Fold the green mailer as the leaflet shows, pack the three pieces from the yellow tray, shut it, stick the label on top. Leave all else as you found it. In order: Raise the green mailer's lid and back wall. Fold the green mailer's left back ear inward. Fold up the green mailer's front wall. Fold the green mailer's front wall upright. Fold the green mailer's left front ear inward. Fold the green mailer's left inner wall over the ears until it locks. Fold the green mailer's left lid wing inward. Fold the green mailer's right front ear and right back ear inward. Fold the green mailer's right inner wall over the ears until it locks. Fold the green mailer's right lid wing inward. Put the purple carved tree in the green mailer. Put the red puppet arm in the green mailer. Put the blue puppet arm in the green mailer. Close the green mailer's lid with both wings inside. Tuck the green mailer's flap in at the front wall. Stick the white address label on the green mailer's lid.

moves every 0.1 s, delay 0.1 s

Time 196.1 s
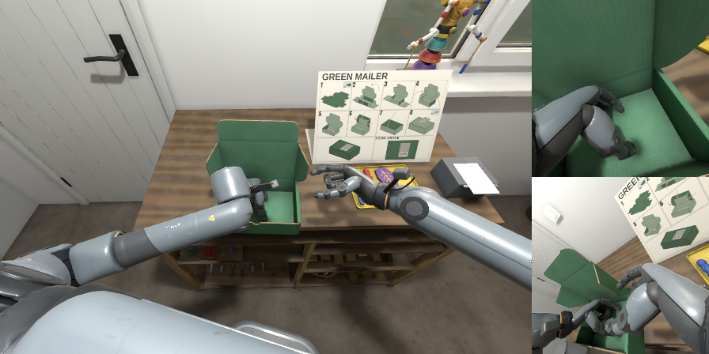C552 R532617339403525498505526596039t517509624i527584625m506544575r487540566e620576240 L498650341532592480508476403039t517492624i527416625m506456575r487459567e405605283 E515552

R507504501501498495500
R513507498502497489500
R517508496503497485500
R519509496504496483500 L497515502
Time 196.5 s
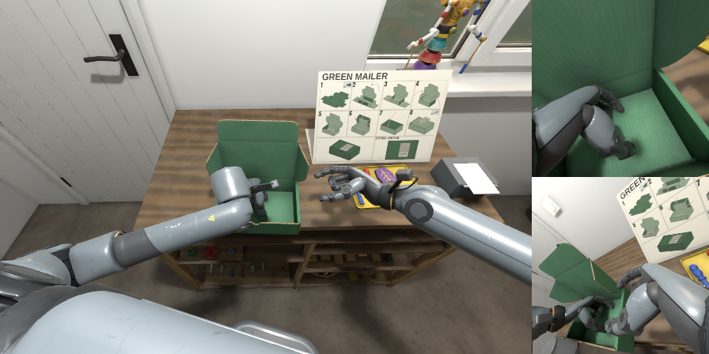C552 R537620337408539496506523597039t517509624i527584625m506544575r487540566e622571239 L498650341532592480508476403039t517492624i527416625m506456575r487459567e405605283 E515552

R519509497505494483500e505482497 L497515510
R519508500506493485500 L497515520
R518506507508491488500 L497515527i502480499
R518504513509488491500 L497514530
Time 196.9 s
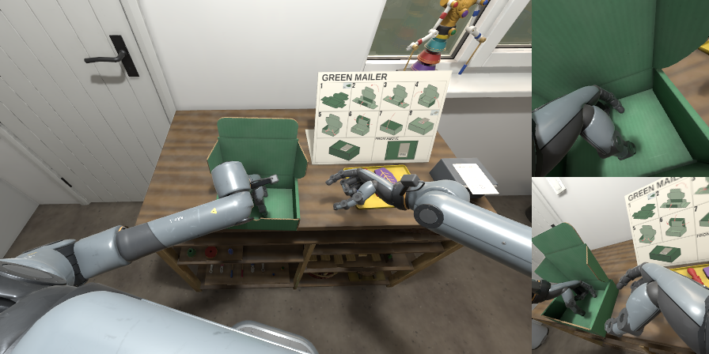C552 R546624336420559493500512599039t517509624i527584625m506544575r487540566e624566239 L499651348532592479508476403038t517492624i527419625m506456575r487459567e407605287 E515552

R517502515510486493500 L497514531i502478499
R516502514510486493500 L497515530i502477498
R516502514510487493500 L497515526
R515502514510488493500 L497515520i502476497
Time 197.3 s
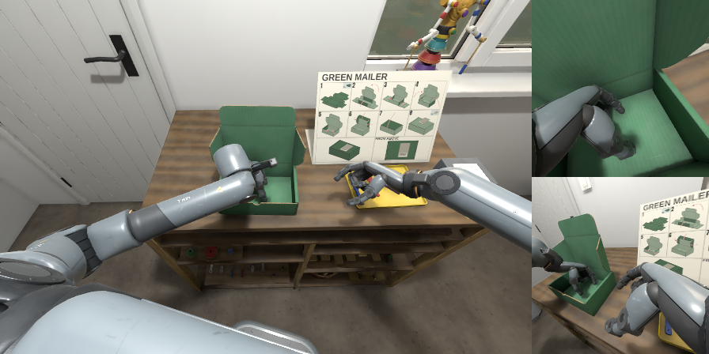C552 R554624340429569488480497598039t517509624i527584625m506544575r487540566e622570241 L498651360532592479508475403038t517492624i527419626m506456575r487459567e411604293 E515552

R509503510506492496500 L497515512i502476496
R503503505502497499500 L497515505
R501502503 Li502477496
hold
